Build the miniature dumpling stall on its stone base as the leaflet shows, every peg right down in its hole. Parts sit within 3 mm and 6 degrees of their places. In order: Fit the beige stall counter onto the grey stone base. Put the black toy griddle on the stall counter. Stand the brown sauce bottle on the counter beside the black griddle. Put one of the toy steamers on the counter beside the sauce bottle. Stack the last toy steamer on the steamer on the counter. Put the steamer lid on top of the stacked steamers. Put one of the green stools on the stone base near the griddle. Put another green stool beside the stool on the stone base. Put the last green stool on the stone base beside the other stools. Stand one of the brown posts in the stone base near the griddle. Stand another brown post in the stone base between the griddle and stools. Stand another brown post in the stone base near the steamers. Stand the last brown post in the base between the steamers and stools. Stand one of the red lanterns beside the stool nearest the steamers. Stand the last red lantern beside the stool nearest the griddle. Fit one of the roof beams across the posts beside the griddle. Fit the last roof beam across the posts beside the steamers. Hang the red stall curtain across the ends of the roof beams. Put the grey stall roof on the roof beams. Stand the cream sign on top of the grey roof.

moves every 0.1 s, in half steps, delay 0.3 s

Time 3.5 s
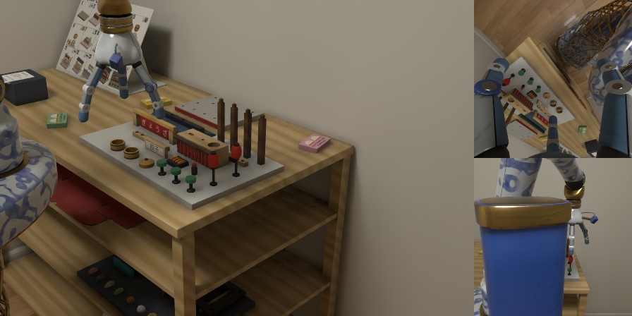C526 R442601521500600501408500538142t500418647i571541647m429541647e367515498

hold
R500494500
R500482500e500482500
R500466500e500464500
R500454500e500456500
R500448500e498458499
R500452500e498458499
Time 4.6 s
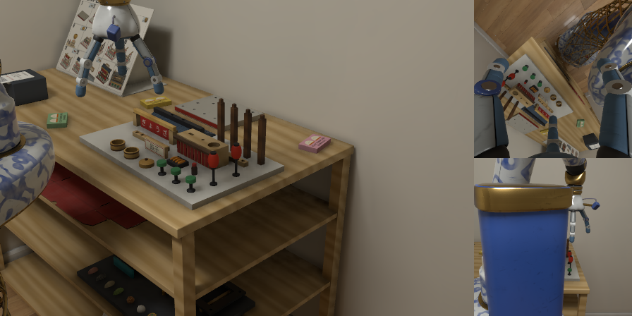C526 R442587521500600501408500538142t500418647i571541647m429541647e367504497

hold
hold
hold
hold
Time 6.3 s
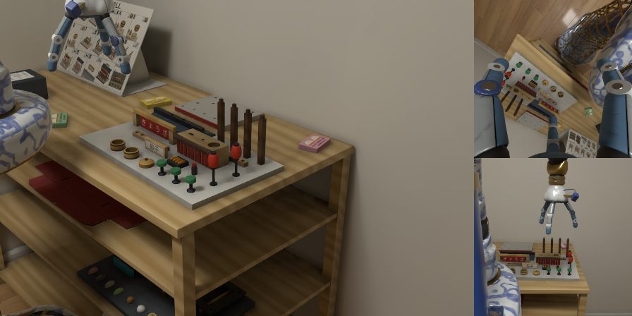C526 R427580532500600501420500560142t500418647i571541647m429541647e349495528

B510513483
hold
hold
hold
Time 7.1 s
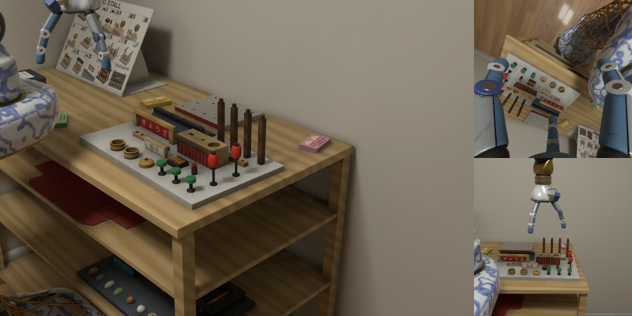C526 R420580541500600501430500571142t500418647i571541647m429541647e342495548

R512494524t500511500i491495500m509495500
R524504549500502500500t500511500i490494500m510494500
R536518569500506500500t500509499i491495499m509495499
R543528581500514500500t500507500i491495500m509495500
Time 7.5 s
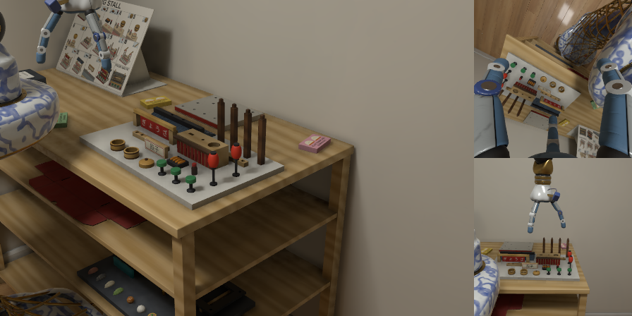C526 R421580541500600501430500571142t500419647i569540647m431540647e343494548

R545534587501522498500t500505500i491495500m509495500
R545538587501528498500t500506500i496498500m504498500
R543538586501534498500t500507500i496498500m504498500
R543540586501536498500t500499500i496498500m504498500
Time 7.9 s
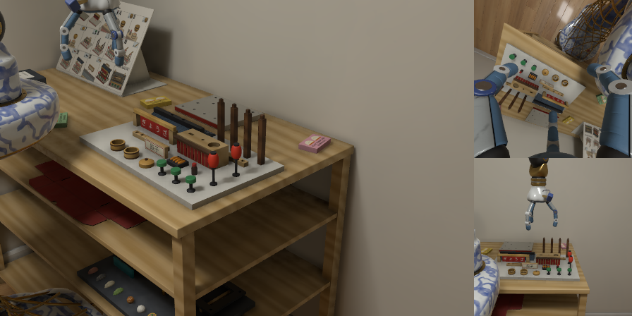C526 R429584557500600500435500576113t500434647i555532647m445532647e356490561

R542540583501536498500t500508501i483490499m517490499
R543540581501536498500t500501500i499499500m501499500
R542540583503536499500t500506500i497498500m503498500
R542540583504536497500t500500499i508504500m492504500
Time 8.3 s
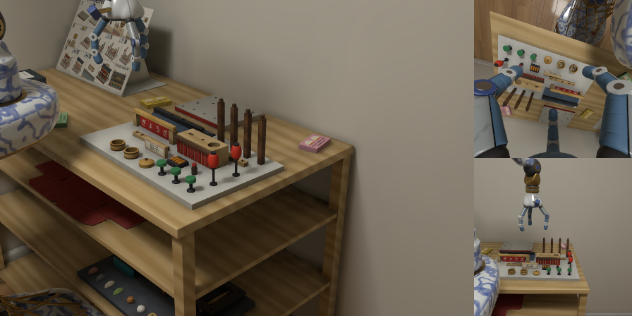C526 R438593576500600499457500590101t500438647i549529647m451529647e369491585

R542542583502536496500
R542540583501536498500
R542540583501536498500e538548574
R542542583503536499500e534552572
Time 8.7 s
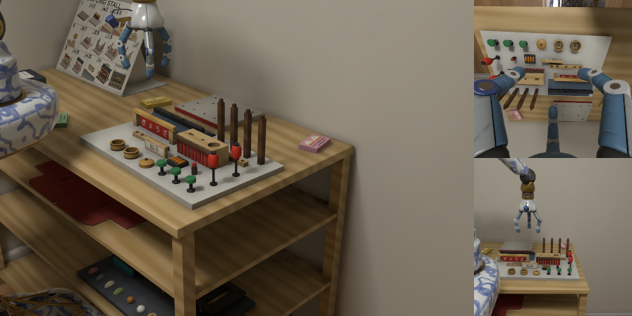C526 R446601592500600499479500598091t500444647i546526647m455526647e377496600

R542540583503536499500
R543540581501536498500
R542540583501536498500
R542540583501536498500
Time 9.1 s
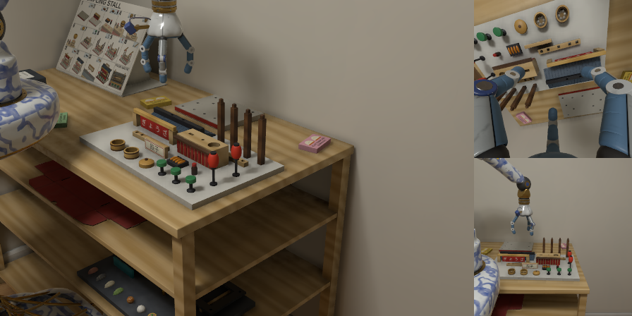C526 R457611612499600499510501600099t500443646i550528647m450528647e388509620

R543542581501536498500
R543542581502536496500e527570543
R543544581502536496500e527574539
R541544580503536499500e532576530
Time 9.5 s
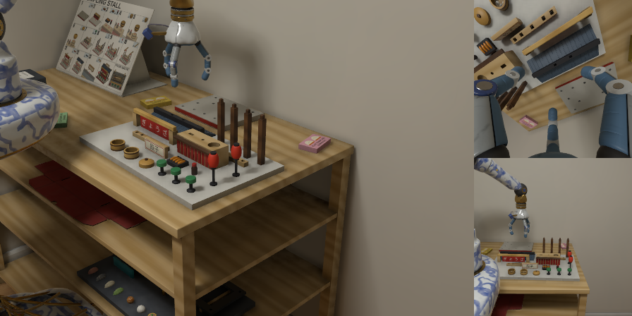C526 R465619628499600498533502594099t500443646i550528647m450528647e393519628

R542546579503536499500
R544550580501532498500
R541556580501528498500
R537560571504520497500
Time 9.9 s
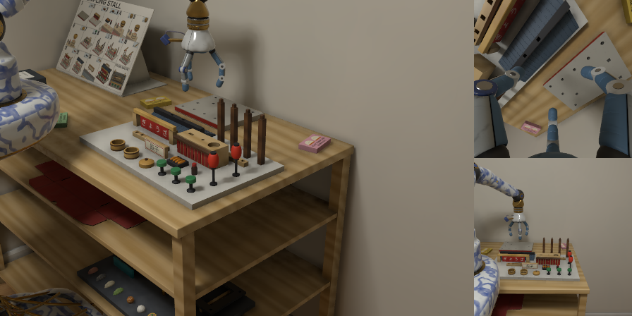C526 R475630648498600499560502580099t500443646i550528647m450528647e401540638

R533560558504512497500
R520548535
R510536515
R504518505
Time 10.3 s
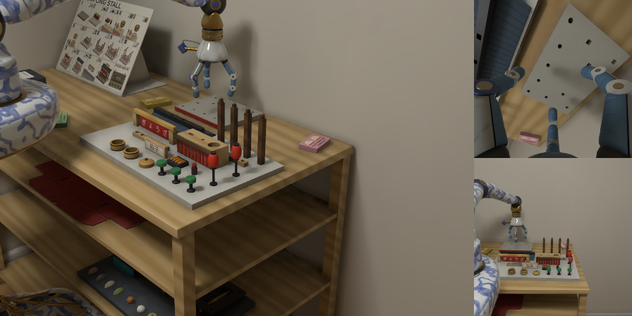C526 R483643664498600499574502568099t500443646i550528647m450528647e411561637

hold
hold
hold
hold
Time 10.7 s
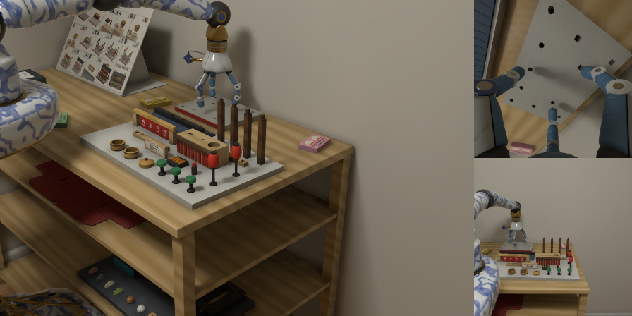C526 R484649668499600499575502567099t500443646i550528647m450528647e413565636

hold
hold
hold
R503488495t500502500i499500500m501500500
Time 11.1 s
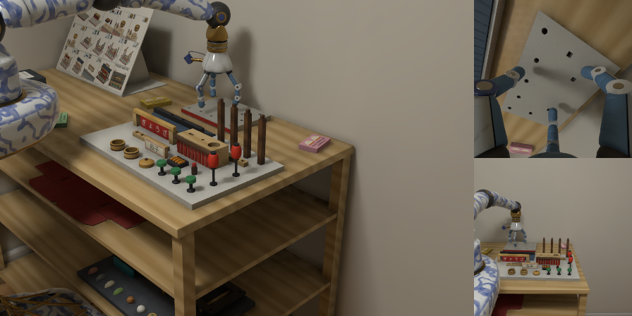C526 R485649668499600500575501567099t500443646i550528647m450528647e413565636

R507476490t500504500i496498500m503498500
R512476481500492500500t500508500i492496500m508496500
R517484475501484498500t500501500i498499500m502499500
R517492477499476497500t500498500i501501500m499501500
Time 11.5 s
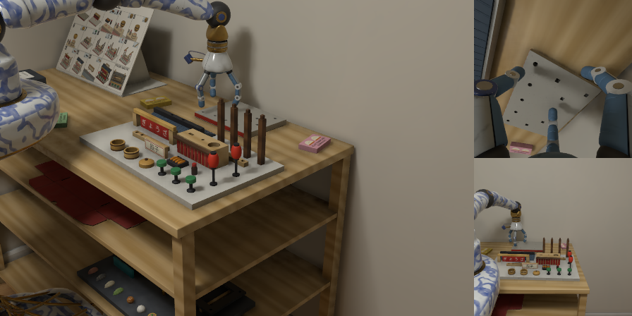C526 R485648667499600500574501567098t500443646i550528647m450529647e413564636

R511496483499470497500i503502500
R509498487499468497500
R509500487499468497500
R509500487502468496500e498496504
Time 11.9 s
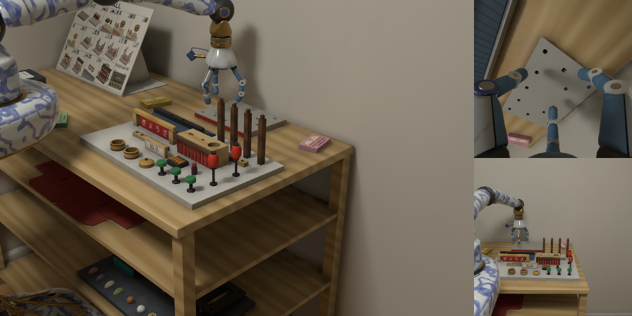C526 R489644662501600500564500577092t500446646i546527647m453527647e415561634

R509500487502468496500e496494503
R509502487499468497500
R510502485499468497500
R510502485502468496500
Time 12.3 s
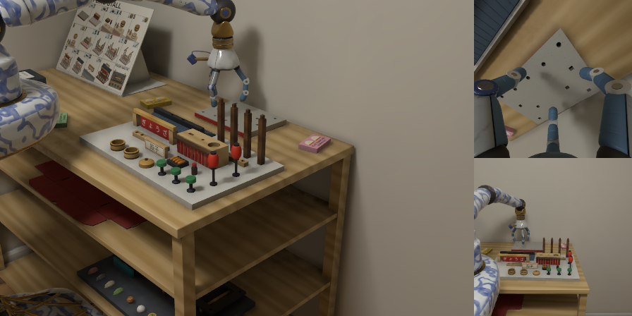C526 R491644660503600501543498590094t500445646i548528647m452528647e415560634

R509500487502470496500
R509502487501470498500
R509504487501468498500
R509504487502468496500
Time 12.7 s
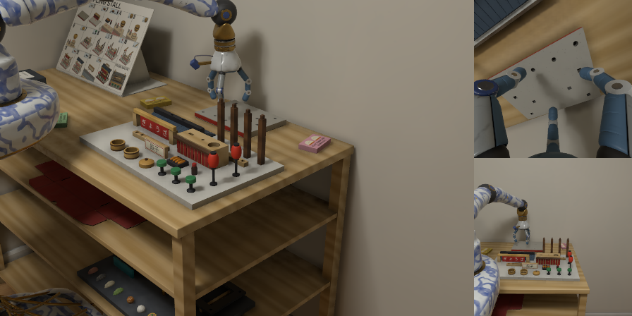C526 R493645657505600502523497597094t500445646i548528647m452528647e415558633

R509506487502468496500
R510510485503470499500
R510516485503474499500
R508522489501484498500
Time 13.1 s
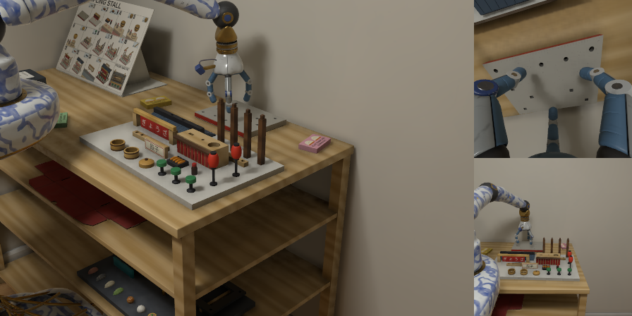C526 R495646654506600504499496600094t500445646i548528647m452528647e417557631

R504524493
R504516497
hold
hold
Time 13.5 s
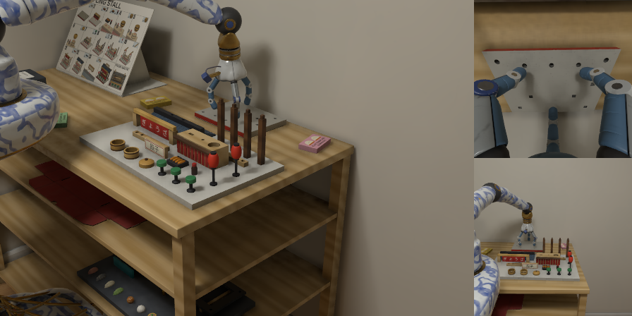C526 R497650651506600506480495598094t500445646i548528647m452528647e420558628

hold
hold
R497504501
R496508500500498500500
R496510498
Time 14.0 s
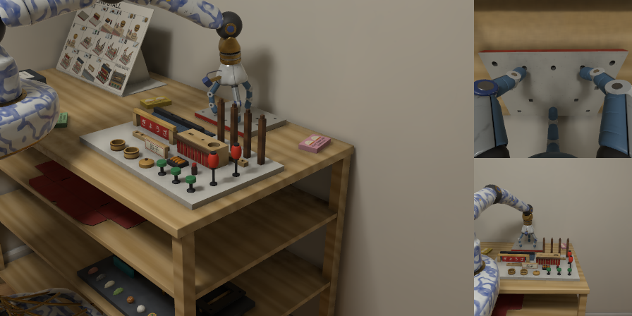C526 R497651651507600506480495598094t500445646i548528647m452528647e420559628

R498510499
hold
hold
hold
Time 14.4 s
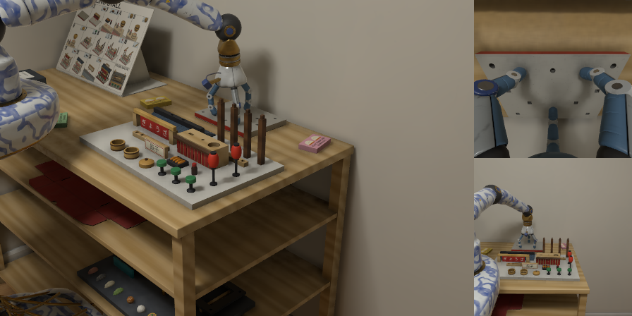C526 R497653651506600506479495598094t500445646i548528647m452528647e420559628

R500504500
R500506500
hold
R502508501i501500501
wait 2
R498508499
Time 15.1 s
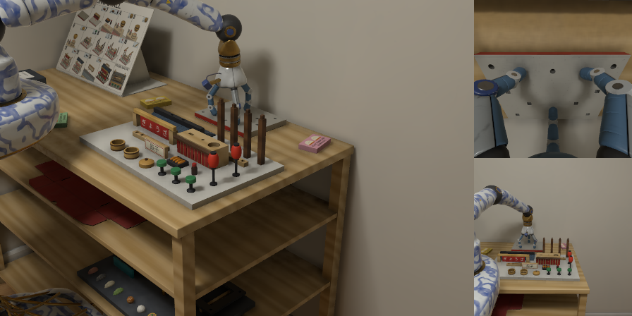C526 R497653651506600507479495598094t500445646i547528646m452528647e420560628

R495508497i501501501
R490508493t500499501
R486510488i503500501
R482510486i506499501
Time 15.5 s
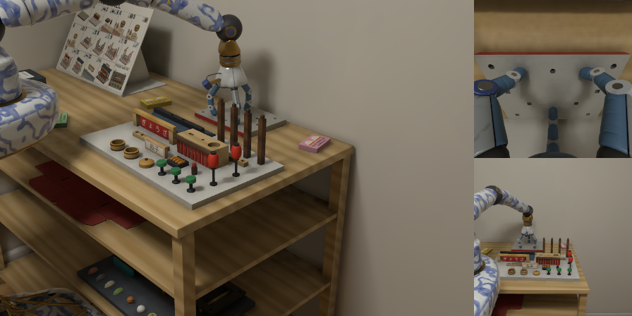C526 R497653651506600507479495598093t500445646i547528646m452528647e420560628

R480512483
R481512481t500498500
R479512480500500500500i509498500
R478512482i510498500
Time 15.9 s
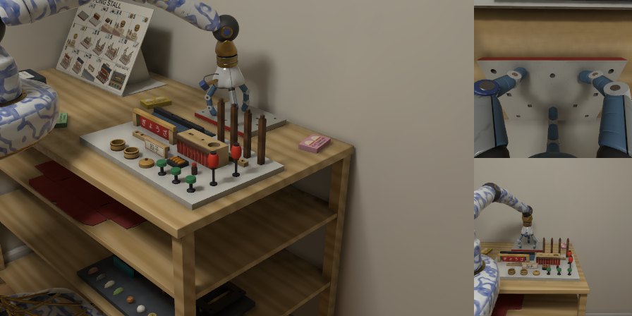C526 R494653649506600507479495598091t500446647i542530647m452528647e418555629

R480512483t500498500i513495500
R484508487t500500499i512497501
R487504491t500501500i504498500
R492502494t500501500i497500500
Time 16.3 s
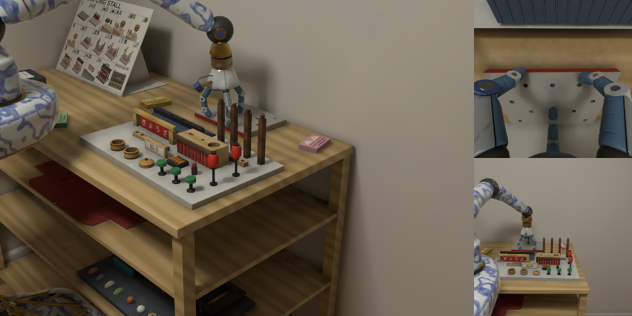C526 R490654645506600507480494598093t500444647i544531646m452528647e416551629

R497506496i495500500
hold
hold
hold
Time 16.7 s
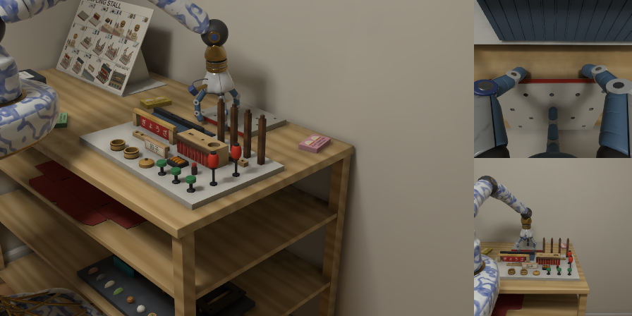C526 R488655643507600507479495598097t500444647i552527647m452528647e415549629

R500492500t500497500i502501500m496501501
R501478498
R499454497m498501500
R495434493
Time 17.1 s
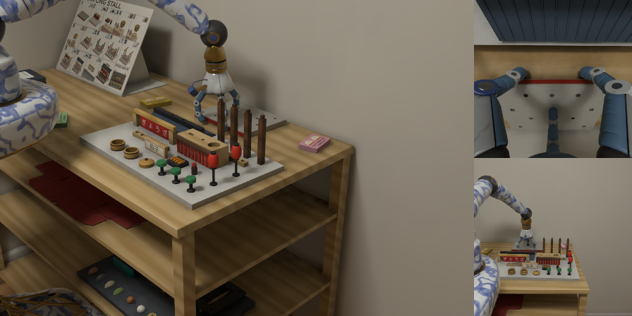C526 R488655643507599507479495598095t500444647i549528647m452528646e415549629

R483420477499506502500
R473412461499512502500
R462416448499520502500e457428491
R454428437498526504500
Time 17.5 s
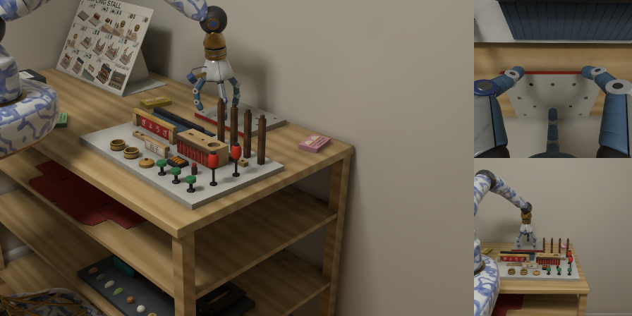C526 R487644642507600507480495598100t500442647i550529647m449529647e413543628

R449438430495530504500
R446446427495532504500
R443452423497532505500
R441456419497530505500e456450477
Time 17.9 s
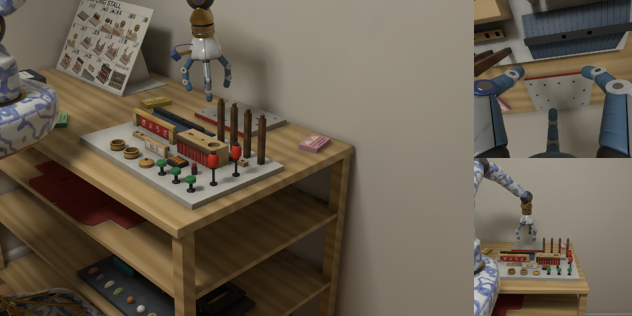C526 R477625628507600505499495600100t500442647i550529647m449529647e401523624

R441460419497530505500e456456477
R441464419497532505500e458458473
R442466418497532505500e461460471
R440466417498532504500e461462466
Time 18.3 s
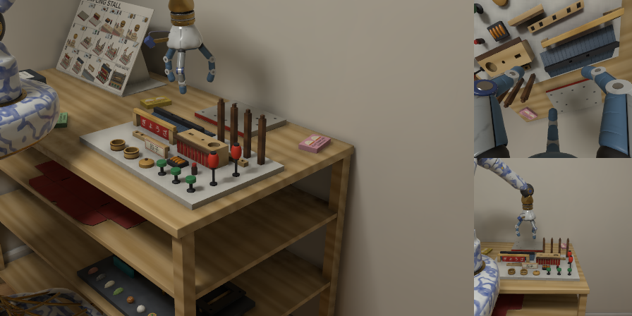C526 R466616612506600503519496598100t500442647i550529647m449529647e394513620

R440468417498530504500e460464463
R440468417497530505500e463468463
R440468417497532505500e463470463
R438470416497532505500e462474460
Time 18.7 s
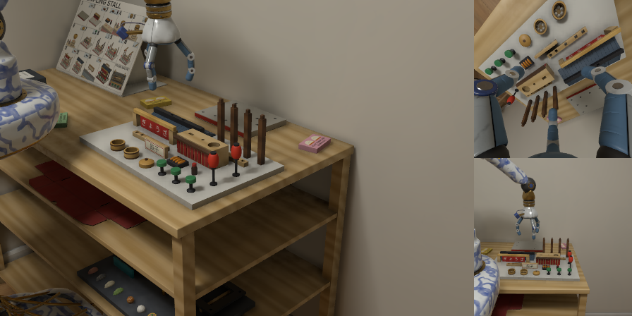C526 R453609595505600501542497591100t500442647i550529647m449529647e385503612

R438472416499530506500e463476458
R440474417500526504500e462480460
R442478420498520504500e466484466
R448486427496512503500e474490477
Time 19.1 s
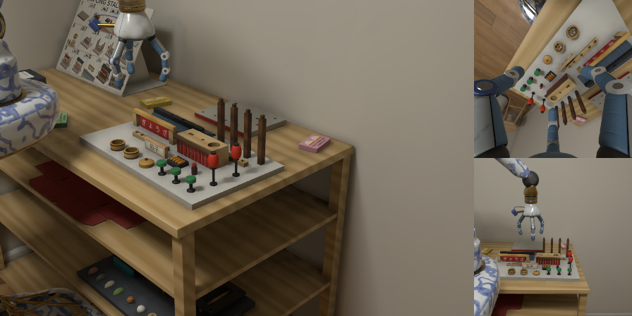C526 R438601574501600501564499577100t500442647i550529647m449529647e373495600

R463498447496506503500
R477506470
R491504486
R497502496
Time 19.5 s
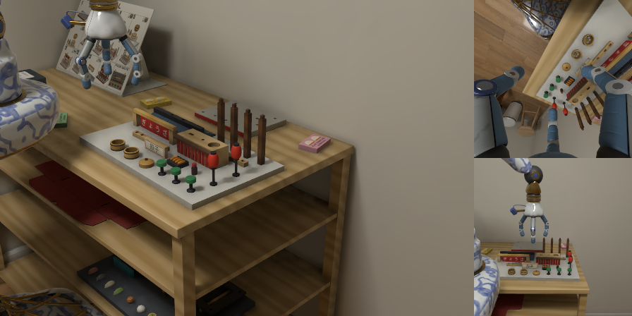C526 R427599559501600500571499570100t500442647i550529647m449529647e367492593

R500500500500500500500
hold
hold
B500498500
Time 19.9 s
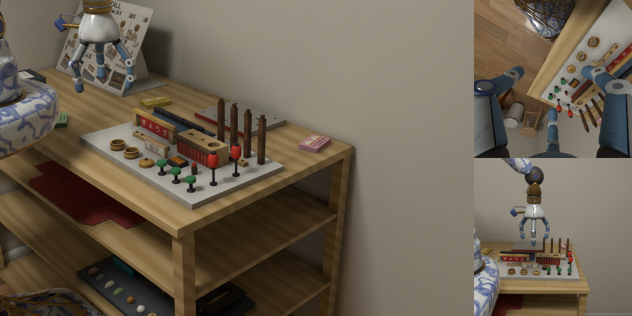C526 R426599557500600500571500570100t500442647i550529647m449529647e368492593

B499493500
R501500498 B498488500
B498484500
B497480499
B496475499
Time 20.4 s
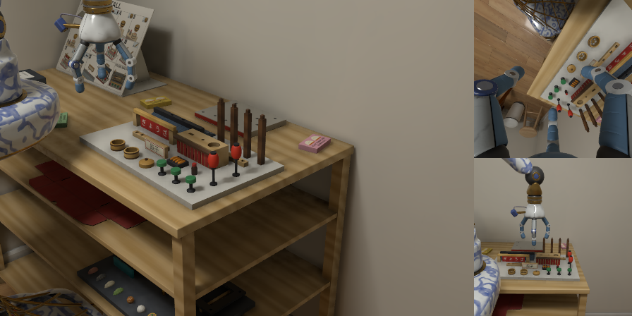C526 R427599556500600500571500570100t500442647i550529647m449529647e369492590

B496471499
B496466499
B495463499
B494460500
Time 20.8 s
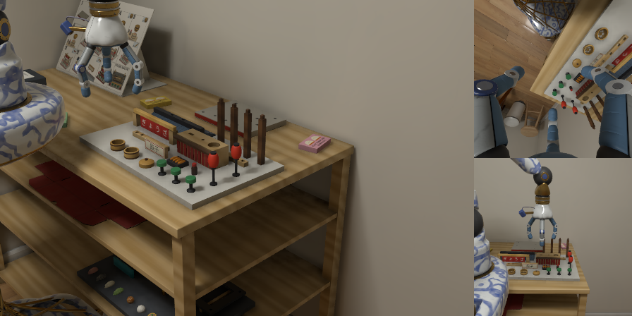C526 R433599548500600500572500570100t500442647i550529647m449529647e376492582

B494457500
B494454499
B493452498
B493450499
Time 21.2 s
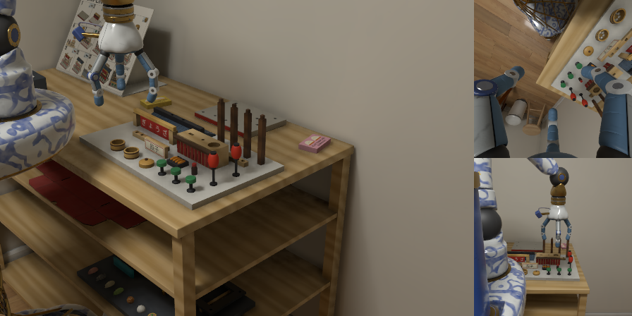C526 R441599536500600500572500570100t500442647i550529647m449529647e383492571

B493448499
B493447499
B493447499
B492446499
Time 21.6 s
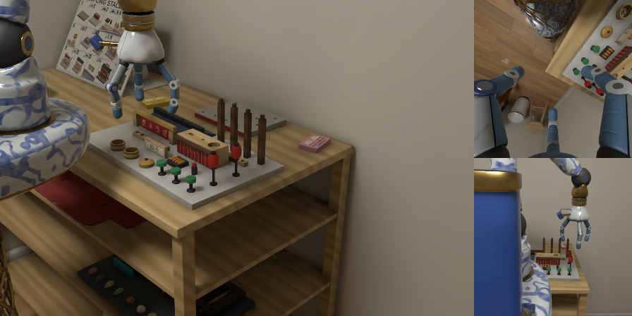C526 R456599516500600500572500569100t500442647i550529647m449529647e400492550

B492447499
B493448499
B493449499
B493451499
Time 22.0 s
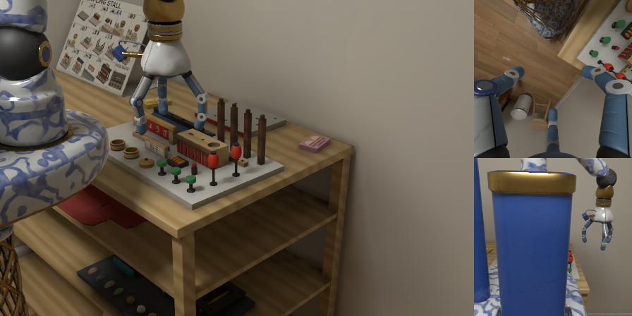C526 R468599499500600500572500569100t500442647i550529647m449529647e410492535

B494453499
B494455499
B494457499
B494461499
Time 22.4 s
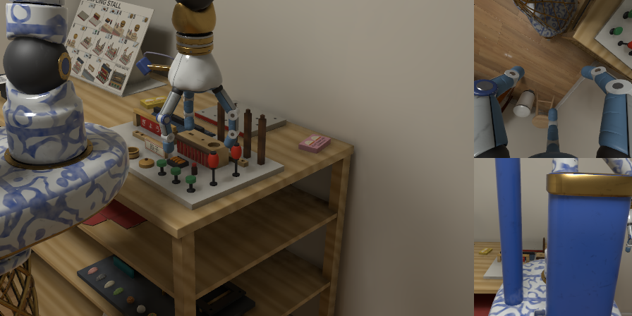C526 R482599480500600500572500569100t500442647i550529647m449529647e424492517

B495465499
B496469499
B496472499
B497476500
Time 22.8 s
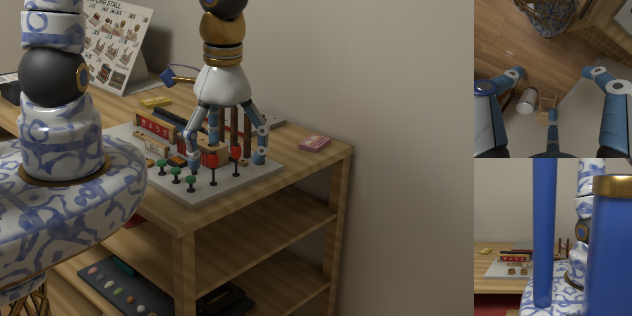C526 R493599465500600500573500569100t500442647i550529647m449529647e435492501

B498481500
B498486500
B498490500
hold
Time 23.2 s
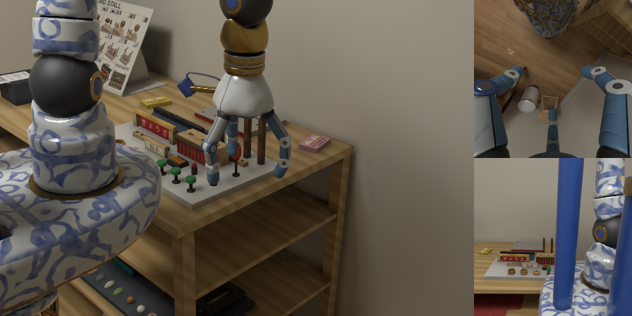C526 R501599454500600500573500569100t500442647i550529647m449529647e444492490

B500498501
B500497506
B500494513
B500492520
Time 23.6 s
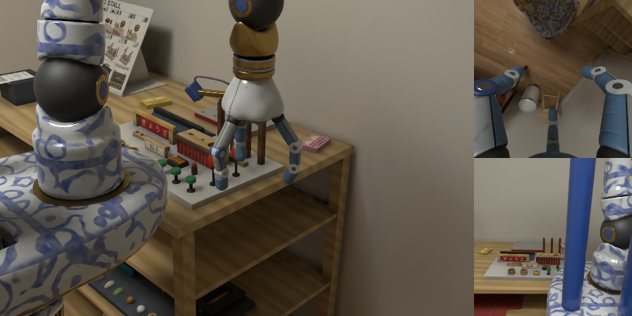C526 R503599451500600500573500569100t500442647i550529647m449529647e445492487

B500489526
B501486532
B501483539
B501480545
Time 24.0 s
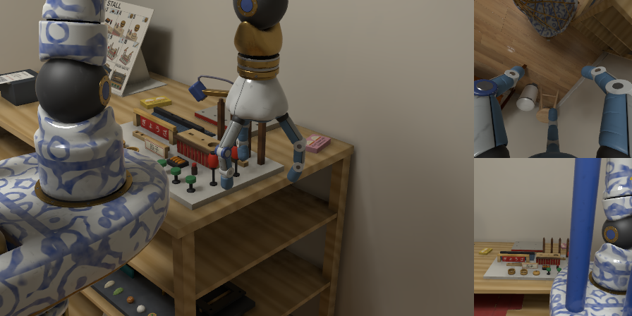C526 R505599453500600500569500572100t500442647i550529647m449529647e446492486

B501478550
B501476554
B501473560
B502471564
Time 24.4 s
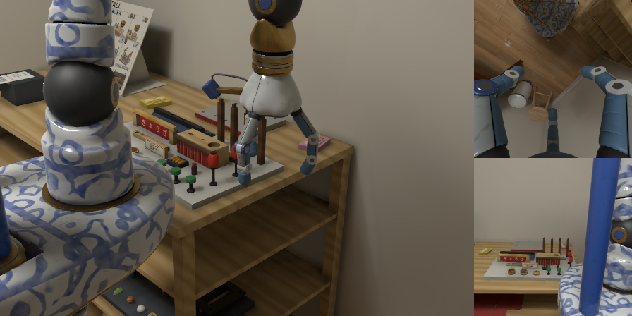C526 R510599457500600500561500579100t500442647i550529647m449529647e448492484

B502470568
B502468572
B502466576
B502465578
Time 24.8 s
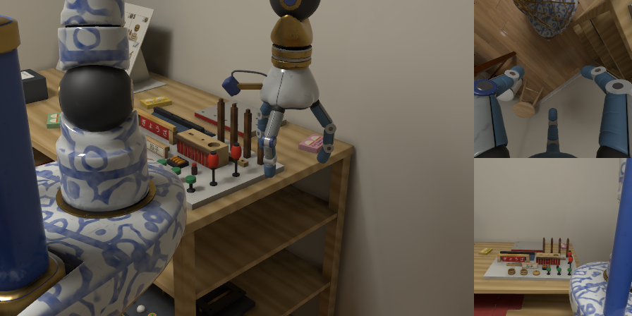C526 R518599465500600500546500589100t500442647i550529647m449529647e452492481

B503465580
B503464581
B503463583
B503463584
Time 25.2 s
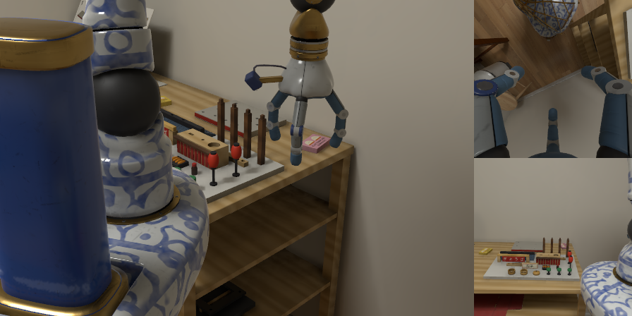C526 R527599480500600500522500598100t500442647i550529647m449529647e459492477

B503463584
B503463584
B503463583
B502464581
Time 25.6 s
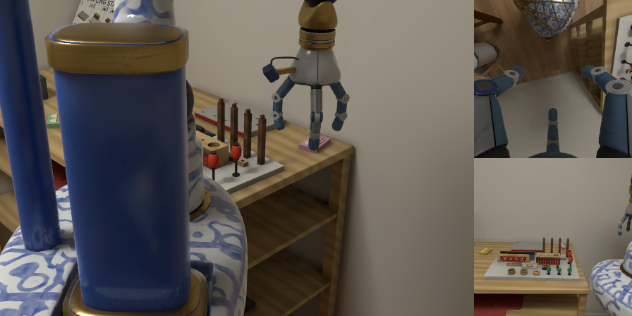C526 R531599493500600500500500600100t500442647i550529647m449529647e465492476

B502465579
B502466576
B502467574
B502469571
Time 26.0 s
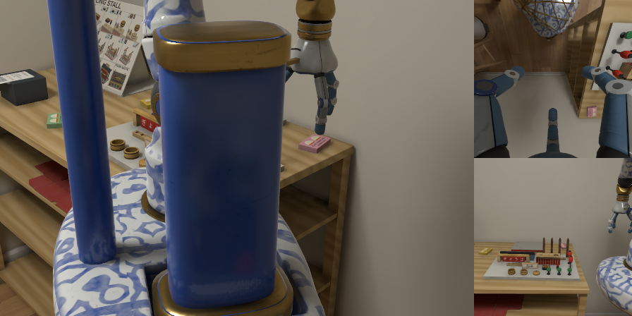C526 R531599510500600500474500597100t500442647i550529647m449529647e472492476

B502471566
B502472562
B502474557
B501477552
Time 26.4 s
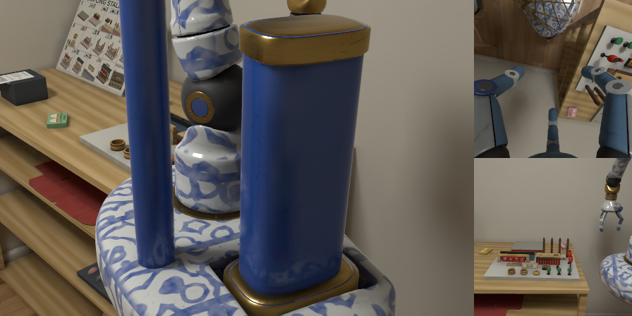C526 R529599524500600500453500588100t500442647i550529647m449529647e478492478

B501480547
B501482541
B500484535
B500487529
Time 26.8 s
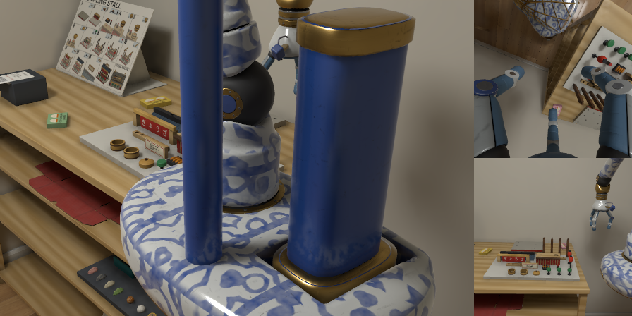C526 R524599534500600500438500579100t500442647i550529647m449529647e482492480

B500490522
B500493516
B500496510
B500498504
